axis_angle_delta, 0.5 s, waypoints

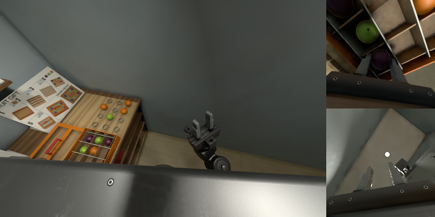R 286 -109 482, 18 30 94, -56 82 -15, 40. L 117 421 64, 0 0 -100, 58 -82 0, 47. Base. Camera 121 4 780, 56 3 -83, 5 -100 0

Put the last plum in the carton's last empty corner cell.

right position: 0.0 0.0 0.0
left position: -0.1 0.0 -0.2; gripper: 4.2
base: 0.0 0.0 0.0
